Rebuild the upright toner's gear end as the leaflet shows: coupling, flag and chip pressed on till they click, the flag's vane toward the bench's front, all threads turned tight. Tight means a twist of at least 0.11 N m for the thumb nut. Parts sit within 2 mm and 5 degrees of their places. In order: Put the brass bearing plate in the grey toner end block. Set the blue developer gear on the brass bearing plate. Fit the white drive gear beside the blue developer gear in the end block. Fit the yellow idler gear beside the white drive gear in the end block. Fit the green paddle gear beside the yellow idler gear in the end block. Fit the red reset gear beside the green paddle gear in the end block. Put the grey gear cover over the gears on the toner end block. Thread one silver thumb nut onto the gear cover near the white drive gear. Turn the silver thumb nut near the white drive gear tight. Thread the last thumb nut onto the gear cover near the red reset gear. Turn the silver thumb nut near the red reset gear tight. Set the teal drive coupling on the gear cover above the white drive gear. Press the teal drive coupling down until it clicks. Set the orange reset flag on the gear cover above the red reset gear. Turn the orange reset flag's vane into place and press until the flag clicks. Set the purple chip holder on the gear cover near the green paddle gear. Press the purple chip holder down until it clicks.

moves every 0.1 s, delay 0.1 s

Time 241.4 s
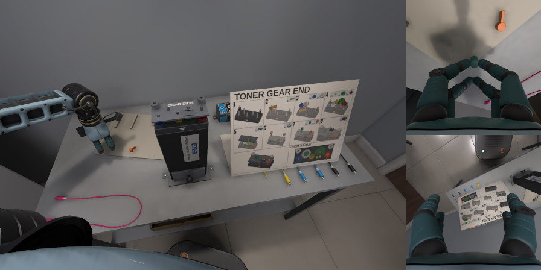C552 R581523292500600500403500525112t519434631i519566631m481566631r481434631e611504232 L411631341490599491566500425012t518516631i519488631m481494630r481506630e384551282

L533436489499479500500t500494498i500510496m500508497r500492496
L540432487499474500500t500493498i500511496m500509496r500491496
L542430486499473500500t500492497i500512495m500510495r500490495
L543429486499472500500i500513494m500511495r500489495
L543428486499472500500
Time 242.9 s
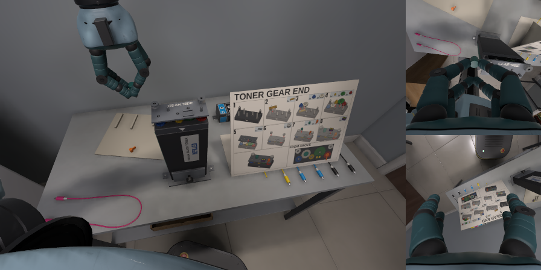C552 R581523292500600500403500525112t519434631i519566631m481566631r481434631e611504232 L468552323504599488594500533011t518515631i519488631m481494630r481506630e400524297

L547512483499483499500
L527517490
L510515495
L503509498
Lt500494498i500511496m500508496r500491496
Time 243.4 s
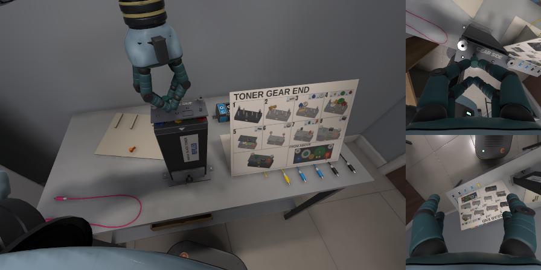C552 R581523292500600500403500525112t519434631i519566631m481566631r481434631e611504232 L484557318507599488587500550011t518515631i519488631m481494630r481506630e409519301

L500501499t500497499i500507498m500504498r500495498
Li500505498m500503498r500497498
Lt500497499
hold
Lm500504499
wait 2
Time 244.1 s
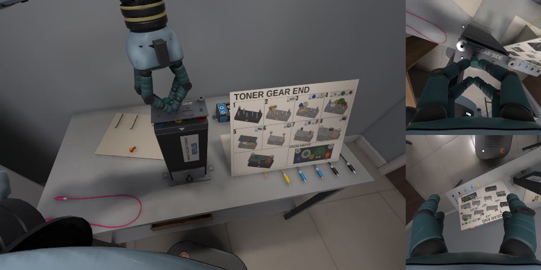C552 R581523292500600500403500525112t519434631i519566631m481566631r481434631e611504232 L484558318507599488587500550012t518515631i519488631m481494630r481507630e409519301

L499500499
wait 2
L499501499t500495498i500509496m500507497r500493497
L500503499i500510496r500492497
L500504499
L500505499
L499505499
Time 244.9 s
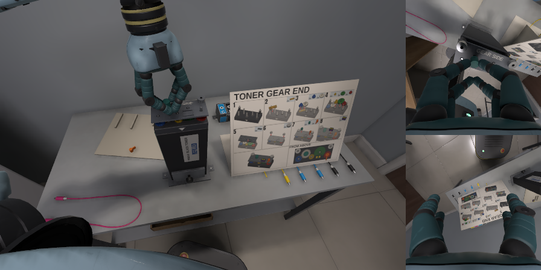C552 R581523292500600500403500525112t519434631i519566631m481566631r481434631e611504232 L484559318507599488587500550011t518515630i519488631m481494630r481506630e408519302

L499505499
L499505498
L500505499t500493498i500511496m500509496r500491496
L500506499t500492497i500513494m500511494r500488494
L499507499t500490497i500515493m500513493r500487493
